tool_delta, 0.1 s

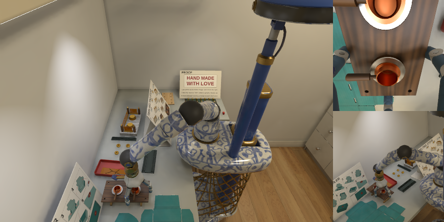R -131 921 525, 7 100 0, 51 -3 86, 121, tips 0 -73 147, 60 33 147, -55 31 148. Base. Camera 993, 1 62 78, 100 -1 0

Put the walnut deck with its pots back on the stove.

R501500499500501500485t501517502i481480501m512492501 B500500500
